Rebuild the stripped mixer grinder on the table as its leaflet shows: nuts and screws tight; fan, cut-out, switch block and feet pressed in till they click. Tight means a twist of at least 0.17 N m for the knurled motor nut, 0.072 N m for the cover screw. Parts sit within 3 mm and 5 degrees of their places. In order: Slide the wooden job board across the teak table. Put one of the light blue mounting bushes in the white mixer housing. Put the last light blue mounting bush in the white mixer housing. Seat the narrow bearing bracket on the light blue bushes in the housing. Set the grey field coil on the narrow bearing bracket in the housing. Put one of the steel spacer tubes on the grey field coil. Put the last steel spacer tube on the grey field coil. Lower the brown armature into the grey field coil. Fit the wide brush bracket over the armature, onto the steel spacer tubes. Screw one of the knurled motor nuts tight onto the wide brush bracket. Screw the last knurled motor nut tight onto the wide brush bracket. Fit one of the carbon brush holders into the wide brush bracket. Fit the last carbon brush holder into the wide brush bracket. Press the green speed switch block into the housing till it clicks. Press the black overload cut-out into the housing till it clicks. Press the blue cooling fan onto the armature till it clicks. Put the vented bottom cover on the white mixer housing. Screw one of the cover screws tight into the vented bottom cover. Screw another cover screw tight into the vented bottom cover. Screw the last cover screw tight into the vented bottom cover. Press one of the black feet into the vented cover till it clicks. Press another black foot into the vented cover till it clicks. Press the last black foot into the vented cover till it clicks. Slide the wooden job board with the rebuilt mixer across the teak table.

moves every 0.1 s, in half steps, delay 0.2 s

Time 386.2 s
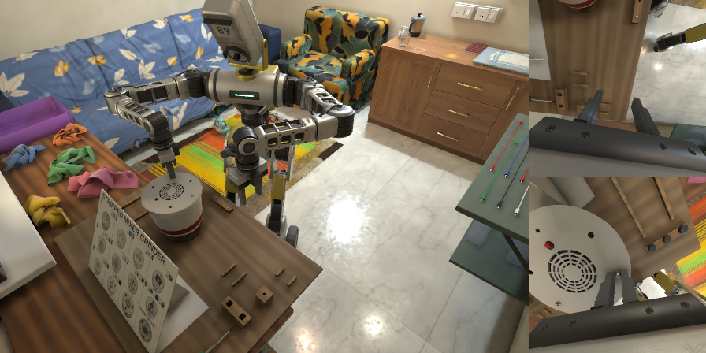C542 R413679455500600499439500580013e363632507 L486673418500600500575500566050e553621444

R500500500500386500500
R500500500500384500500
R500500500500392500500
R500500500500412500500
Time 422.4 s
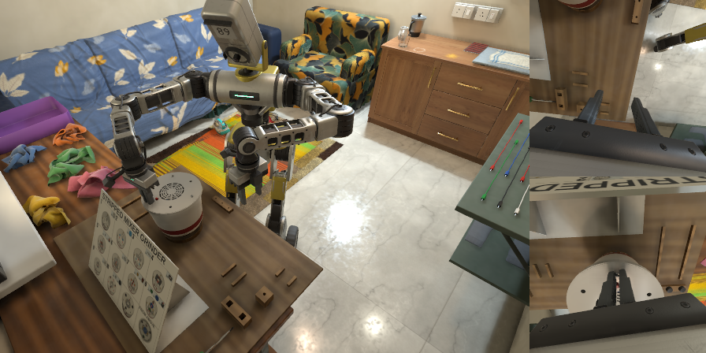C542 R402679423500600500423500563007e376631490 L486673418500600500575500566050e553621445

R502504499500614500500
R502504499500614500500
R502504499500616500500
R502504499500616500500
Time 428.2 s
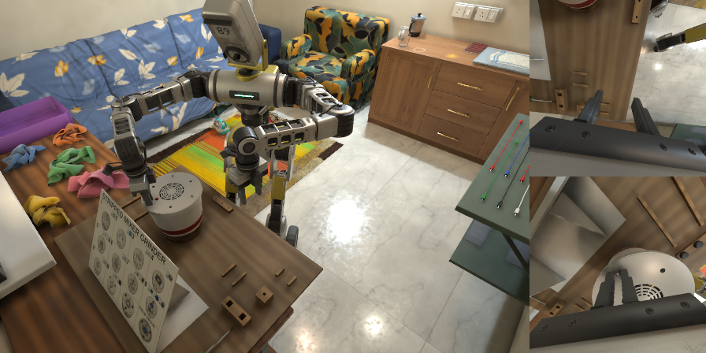C542 R402679423500600500465500594013e376632490 L486673418500600500575500566050e553621445

R500500500500384500500
R500500500500392500500
R500500500500412500500
R500500500500438500487
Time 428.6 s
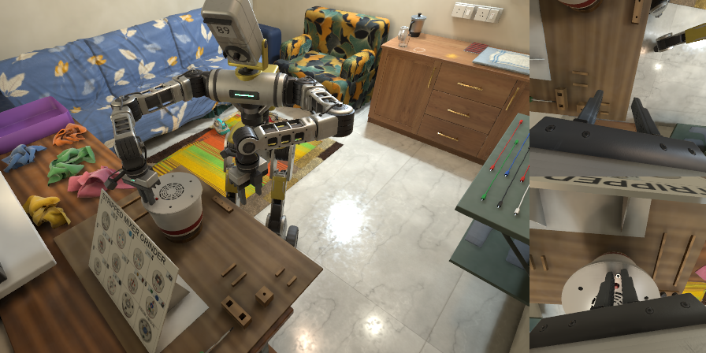C542 R402679423500600500406500535013e376632490 L486673418500600500575500566050e553621445

R500500500500470500500
R500500500
hold
R500500500500512500500
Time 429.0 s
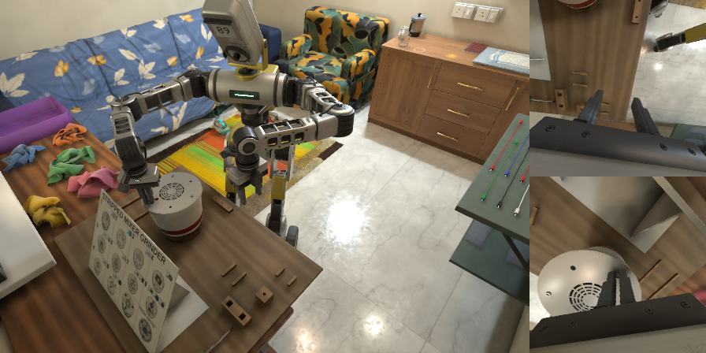C542 R402679423500600500401500488008e376632490 L486673418500600500575500566050e553621445

R500500500500542500500
R500500500500574500500
R500500500500598500500
R500500500500610500500
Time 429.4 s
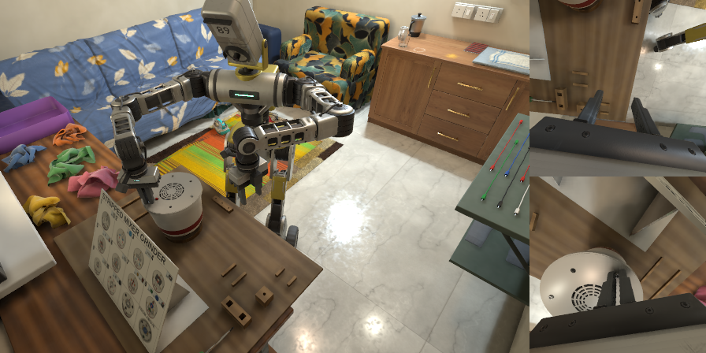C542 R402679423500600500400500501008e376632490 L486673418500600500575500566050e553621445

R500500500500616500500
R500500500500616500500
R500500500500616500500e500494500 Le500502500
R500500500500616500500
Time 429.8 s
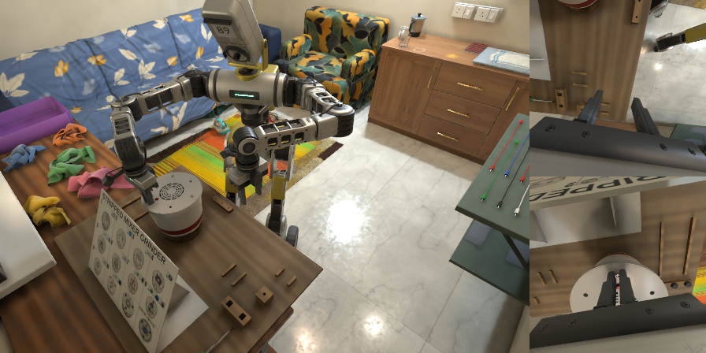C542 R402679423500600500438500578008e376632490 L486673418500600500575500566050e553621445

R500500500500616500500
R500500500500616500500
R500500500500616500500
R500500500500616500500
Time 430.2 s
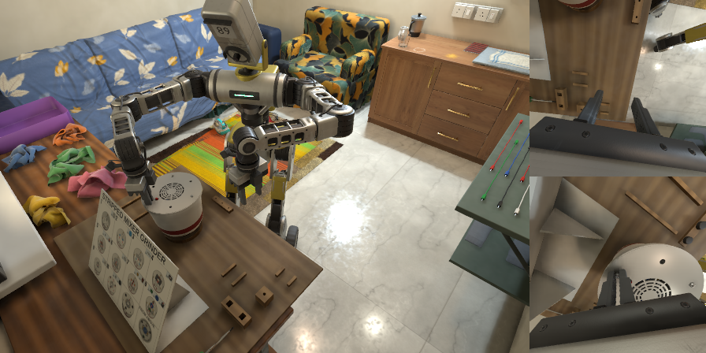C542 R402679423500600500507500600008e376632490 L486673418500600500575500566050e553621445

R500500500500616500500
R500500500500616500500
R500500500500616500500
R500500500500614500500
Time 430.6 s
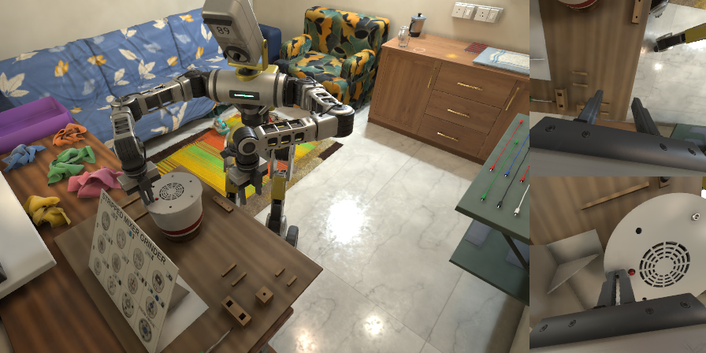C542 R402679423501600500586499551008e376632490 L486673418500600500575500566050e553621445

R500500500500614500500
R500500500500616500500
R500500500500616500500e500494500
R500500500501616502500
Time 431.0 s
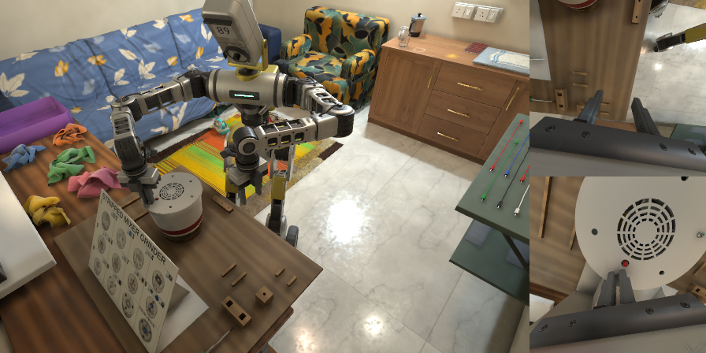C542 R402680423501600500595499470008e376633490 L486673418500600500575500566050e553621445

R500500500501616502500
R500500500500616500500
R500500500500616500500
R500500500500616500500
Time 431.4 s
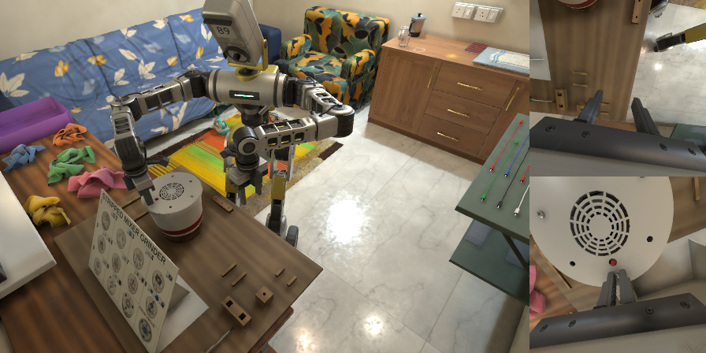C542 R402680423500600500549500413008e376632490 L486673418500600500575500566050e553621445

R500500500500616500500
R500500500500608500500
R500500500500588500500
R500500500500562500500
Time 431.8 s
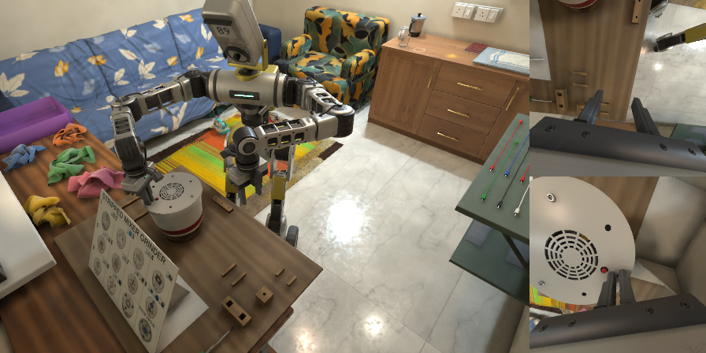C542 R402680423500600500466500406008e376632490 L486673418500600500575500566050e553621445

R500500500500530500500
hold
hold
R500500500500500500510
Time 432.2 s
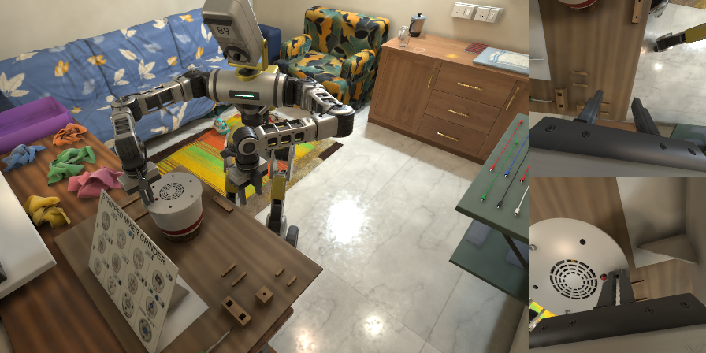C542 R402680423500600500427500431008e376632490 L486673418500600500575500566050e553621445

R500500500500500500505
hold
hold
R500500500500498500500
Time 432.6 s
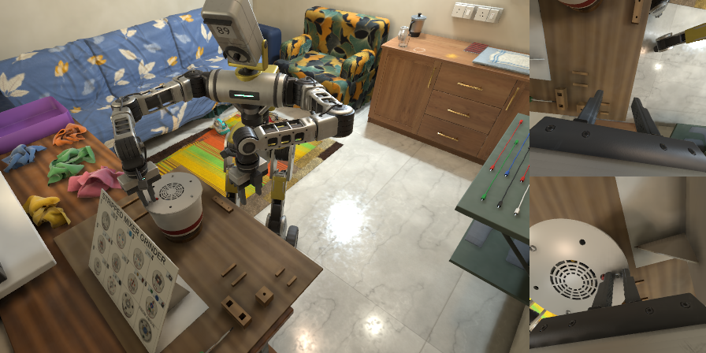C542 R402680423500600500427500432014e376632490 L486673418500600500575500566050e553621445

R500500500500474500500
R500500500500442500500
R500500500500412500500
R500500500500394500500
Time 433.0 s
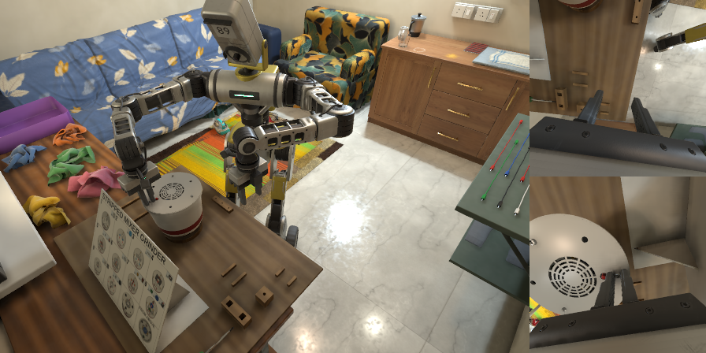C542 R402680423500600500437500422013e376632490 L486673418500600500575500566050e553621445

R500500500500386500500
R500500500500384500500
R500500500500384500500
R500500500500384500500
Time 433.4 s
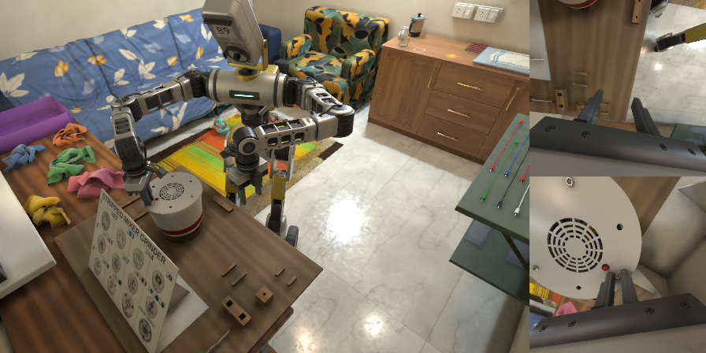C542 R402680423500600500520500402013e376632490 L486673418500600500575500566050e553621445

R500500500500384500500e500494500
R500500500500384500500
R500500500500384500500
R500500500500384500500
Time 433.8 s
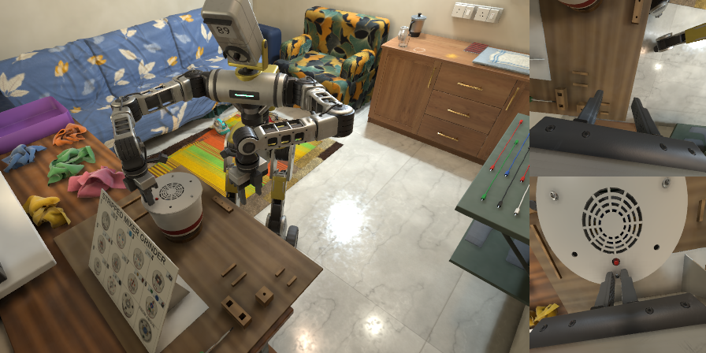C542 R402680423500600500581500442013e376632490 L486673418500600500575500566050e553621445

R500500500500386500500
R500500500500386500500
R500500500500384500500
R500500500499384498500
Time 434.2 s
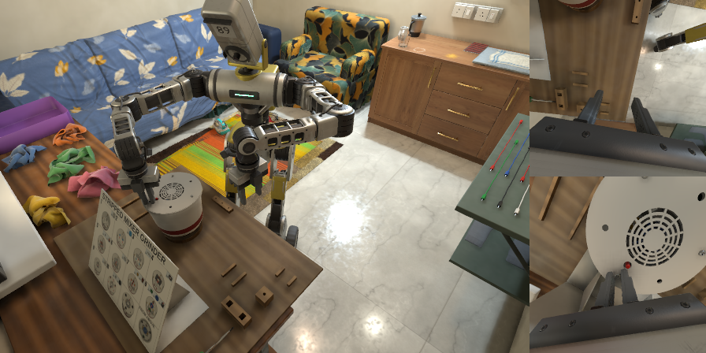C542 R402680423500600500595500532013e376632490 L486673418500600500575500566050e553621445

R500500500500384500500
R500500500500384500500
R502500499500384500500
R500500500502384499500
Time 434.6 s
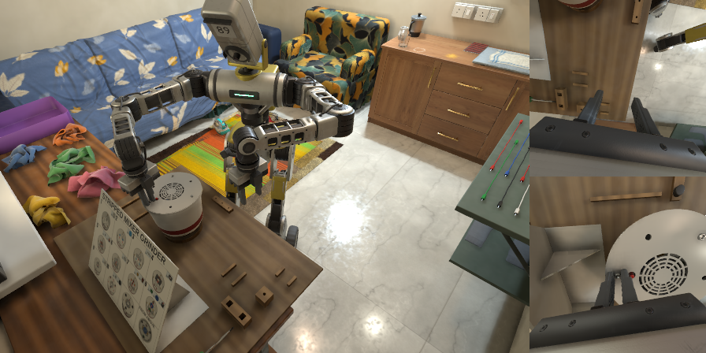C542 R402680423500600500547500588013e376632490 L486673418500600500575500566050e553621445

R500500500502384499500
R500500500500384500500
R500500500500384500500
R500500500500384500500
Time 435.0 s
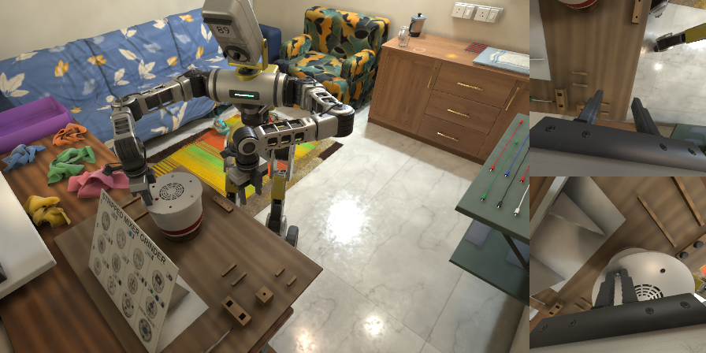C542 R402680423501600501464500593013e376632490 L486673418500600500575500566050e553621445

R500500500500384500500
R500500500500386500500
R500500500500402500500
R500500500500424500487
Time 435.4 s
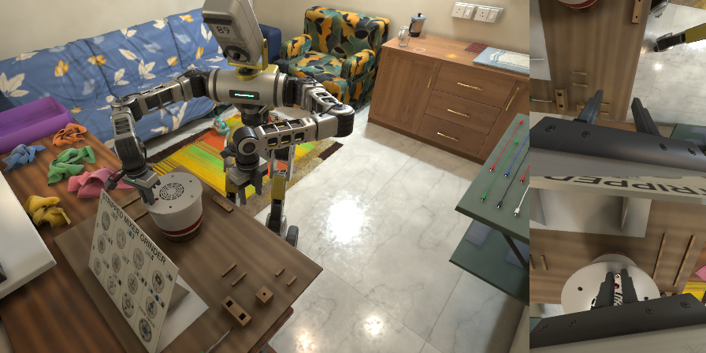C542 R402680423500600500403500525013e376632490 L486673418500600500575500566050e553621445

R500500500500454500500
hold
hold
R500500500500502500500
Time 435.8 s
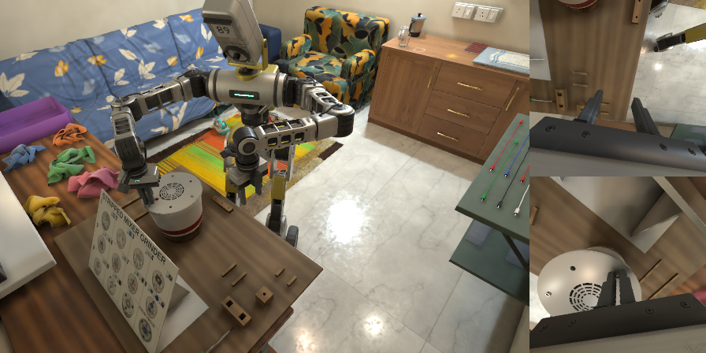C542 R402680423500600500401500488008e376632490 L486673418500600500575500566050e553621445

R500500500500526500500
R500500500500560500500
R500500500500588500500
R500500500500606500500e500494500 Le501500502
